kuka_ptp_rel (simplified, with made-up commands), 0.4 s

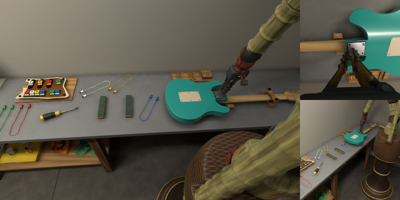R joints 18 22 38 98 6 17 -25, 534 -151 111, 10 0 -100, -2 100 0, 8. Torso joints 392. Base. Camera -89 362 832, 62 -7 -78, -7 -100 3

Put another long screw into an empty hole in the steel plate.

PTP_REL {A1 -0.75, A2 2.41, A3 -1.57, A4 -1.44, A5 -4.55, A6 3.02, A7 12.89}
GRIP(0.1)
